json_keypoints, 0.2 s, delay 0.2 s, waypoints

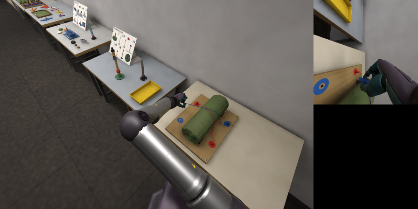R 618 214 163, 25 -62 -75, 95 32 5, 5, tips 16 32 124, 16 59 126, 7 44 63, -10 42 57, -21 41 52. Base. Camera 12 184 895, 58 22 -79, 36 -93 0
{"arm": {"points": [587.8, 287.7, 252.8, 605.8, 209.8, 162.4, 629.3, 217.7, 163.7], "thumb": [16.5, 32.2, 124.3], "index": [15.5, 59.5, 125.8], "middle": [6.9, 44.4, 63.4], "ring": [-10.4, 42.4, 57.1], "little": [-21.5, 41.4, 52.0]}, "base": [0.0, 0.0, 0.000]}

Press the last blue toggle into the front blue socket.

{"arm": {"points": [543.3, 292.3, 172.8, 564.9, 208.8, 88.8, 583.5, 216.0, 88.8], "thumb": [17.2, 39.6, 122.2], "index": [16.5, 52.0, 123.5], "middle": [6.9, 44.4, 63.6], "ring": [-10.5, 42.4, 56.9], "little": [-21.2, 40.5, 52.0]}, "base": [0.1, 0.0, 0.000]}
